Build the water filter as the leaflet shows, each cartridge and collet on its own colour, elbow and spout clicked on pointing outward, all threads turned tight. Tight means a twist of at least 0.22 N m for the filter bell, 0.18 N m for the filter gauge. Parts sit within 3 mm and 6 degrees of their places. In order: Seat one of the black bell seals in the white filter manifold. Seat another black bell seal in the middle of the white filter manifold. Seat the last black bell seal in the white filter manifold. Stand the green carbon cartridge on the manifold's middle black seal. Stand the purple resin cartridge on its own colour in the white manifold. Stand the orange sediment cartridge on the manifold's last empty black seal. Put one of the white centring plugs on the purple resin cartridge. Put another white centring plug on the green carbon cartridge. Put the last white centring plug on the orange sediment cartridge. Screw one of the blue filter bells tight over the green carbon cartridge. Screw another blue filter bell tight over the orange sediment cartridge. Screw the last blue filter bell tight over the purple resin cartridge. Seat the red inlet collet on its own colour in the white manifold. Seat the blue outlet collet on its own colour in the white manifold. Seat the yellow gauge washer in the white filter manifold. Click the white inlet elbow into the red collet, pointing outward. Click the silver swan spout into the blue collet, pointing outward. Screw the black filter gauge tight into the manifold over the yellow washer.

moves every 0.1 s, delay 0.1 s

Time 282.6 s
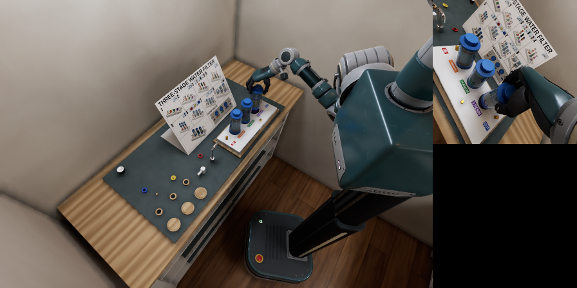C556 R551695460500600500401500512050t515514624i521579625m504580625r488574621l472575609e623662396

R500503499
hold
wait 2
R500500499
R501502499
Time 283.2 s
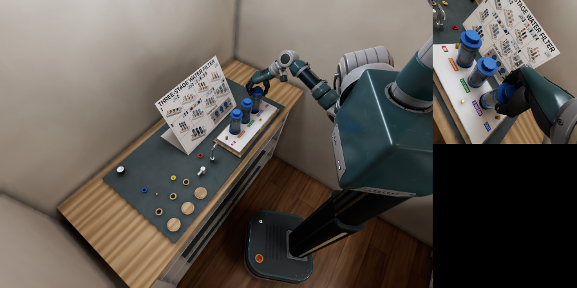C556 R551697460500600500401500512050t515514624i521579625m504580625r488574621l472575609e623663395

R501503498
R500503498
hold
hold
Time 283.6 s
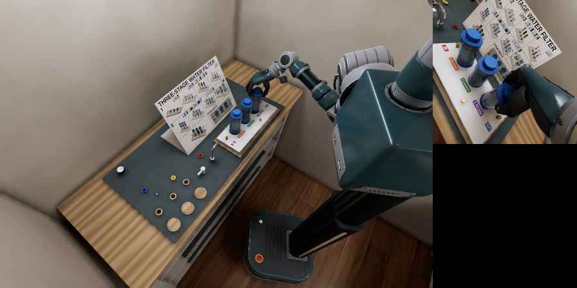C556 R551698460500600500401500512050t515514624i521579625m504580625r488574621l472575609e623663395

hold
R501499498
hold
Rt504534491i499479496m501487497r500496499
Rt505541487i499475495m501485497r500495499
R500499499500512501500t505542486i499474494m501483496l500499500
R499500499500533500500t505542486l500498500e486516471
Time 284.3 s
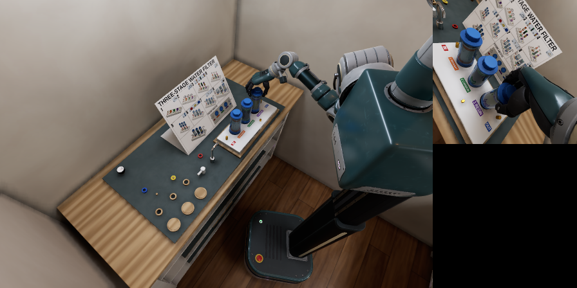C556 R551699460501600500401500512049t515515624i521579625m504581625r487574621l472575609e623663395

R498500499500551500500
R497500500500559500500e458526452
R497500501500560500500e452522458
R498500501499560499500e462513475
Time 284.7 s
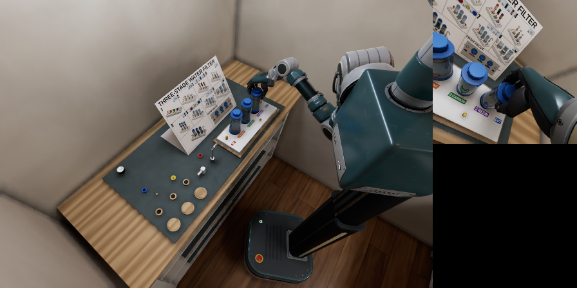C556 R550699460500600500424500565049t516516624i521579625m504581626r487573621l472573609e614670380

R498501502499559499500e477504496
R499501502500559499500e485500514
R500501502500559499500e484498527
R501501503500560499500e471498529
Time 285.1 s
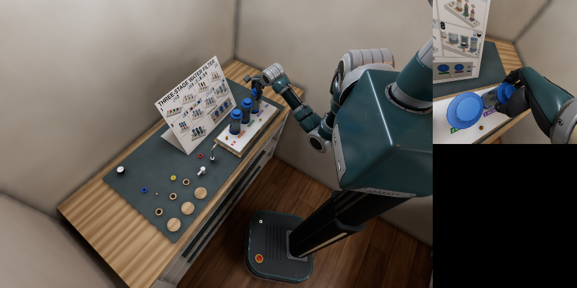C556 R550698461500600499495501600049t516516624i521579625m504580626r487573621l472573609e603674375

R502501503499560499500
R502501503499560499500
R502501502499560499500t500523496i499487498m501492499r500498500
R503501501499560499500t500501500i500501500m500501500r500501500
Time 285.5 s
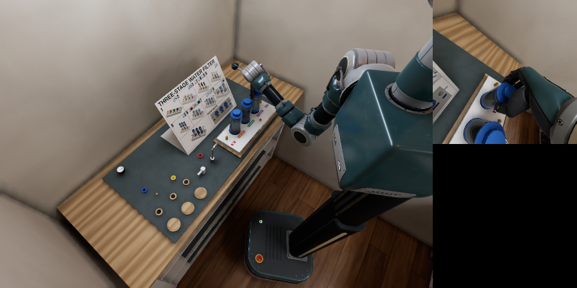C556 R550698462499600500569500572049t516515624i521578625m504579625r487572621l472573609e585673382

R502501500499547500500t501499500m500501500l500501500
R501501499499525500500t501499500i500502500m500502500r500502500l500502500
R501497499499504500500t502499500i500502500m500502500r500502500l500503500
R501490498500491500500t501498500i500503500m500502500r500502500l500504500
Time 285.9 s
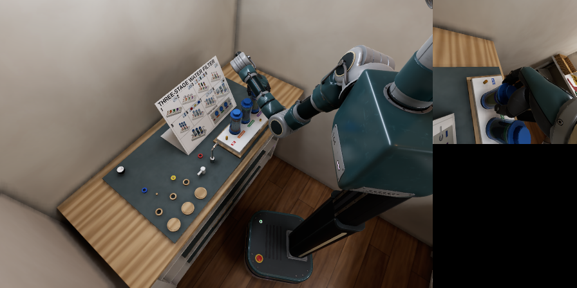C556 R551699463500600501598500518053t516513625i521580625m503582626r487574621l472574609e566668387

R501484496500484500500t500492500i500508500m500508500r500512500l500513500
R502482493500482500500t499493500m500507500l500513500
R503486494500474500500t499506500i500495500m501495500r501500500l501500500
R502492496501461500500t499505500i500495500m501492500r501495500l501495500
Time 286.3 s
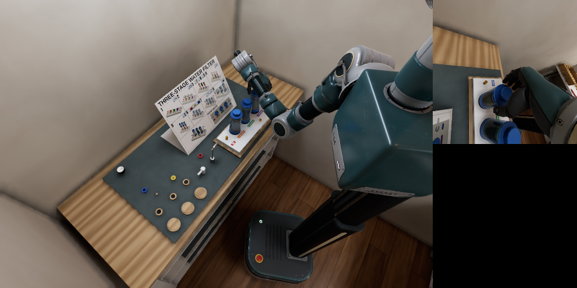C556 R551694462500600500594500534066t516507625i521587626m503588626r487584621l472586609e570670386

R502497498501450500500m500489500r501495500l500495500
R502499499500446500500t500504500i500496500r500497500l500498500
R502499500500445500500t500510499i499495500m500498499e567500501
R501499500501445501500t500501500i500498500m500499500l500499500e573493508
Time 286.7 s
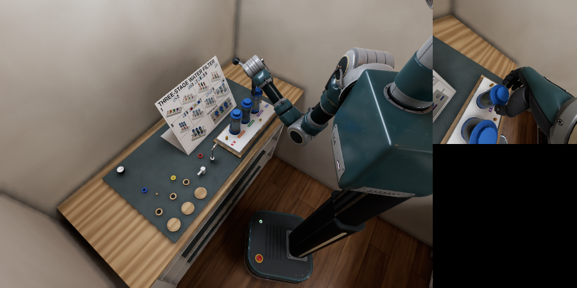C556 R551692461500600500557500582052t515512625i521581626m504578626r488579621l472581609e588673381

R501499499501445501500t500503499i500497499m500499499
R501499499500445501500t500498500i500499500m500499500
R500498499500445501500e563472521
R500498500500445501500m500501500
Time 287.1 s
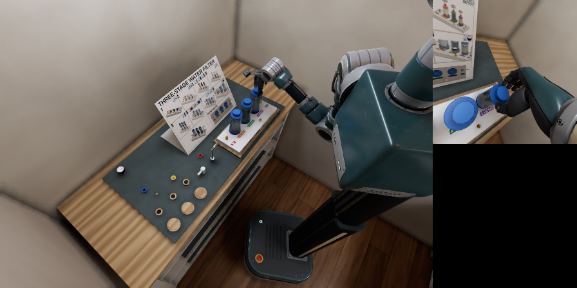C556 R551692461501600500484500599044t515517624i521577625m504577625r488578621l472580609e615669385

R501499500500445501500
R501499501500445502500
R500499501500445502500e528456542
R500498501500445501500
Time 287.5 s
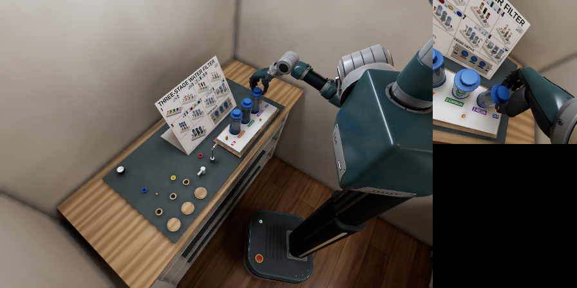C556 R552692461501600500420501560046t515516624i521577626m504578625r488578621l472580609e636654398

R499499500500445501500t500505500i500494500m500495500r500495500l500496500e497470542
R499499500500445501500t500511500i500488500m500489500r500489500l500490500
R498498500500456502500t500512500i500487500m500488500r500488500l500489500
R499498501500476501500t500511500i500495500m500488500r500488500l500489500
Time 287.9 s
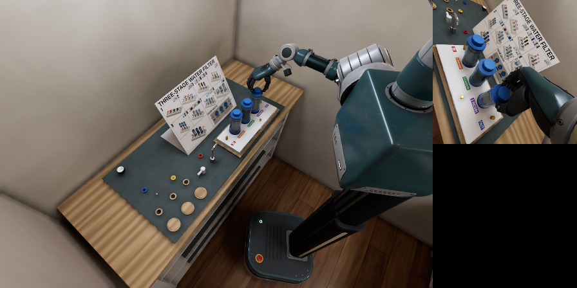C556 R552692461501600500401501489037t515520624i521572626m504573625r488573622l472576609e637641414

Rt500505498i500494498m500499499r500495500
R501499499t501522493i499486496m500497498
Rt502535486i499478493m501493496
Rt501528490i499481494m501493497
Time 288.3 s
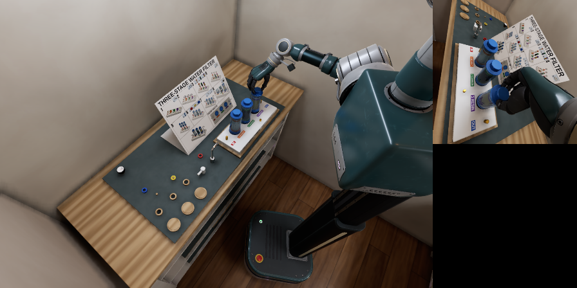C556 R551692461500600500405500468030t516525624i521570626m504569625r488563622l472566610e634639418

Rt502529490i499479494m501491497r500498500l500498500
hold
Rt502530489i499478493
Ri499477493
R499498499t502531488m500490497
Rt502532488
Rt502533487i500476492
Rt503535485i500475491m501490496
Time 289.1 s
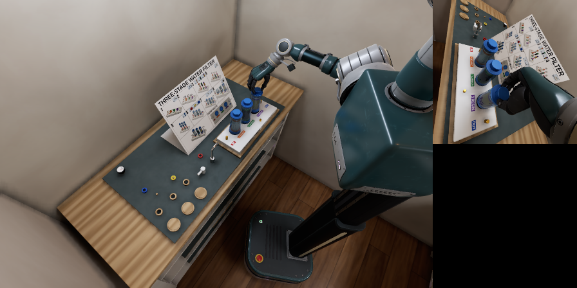C556 R551692461500600500405500469028t516526624i521570626m503568625r488561622l472564610e635639418

Rt503537484i499474491m501489496
R500498499500504500500t504538483
R500498499500523500500i498474491
R500499500500544499500t504538483
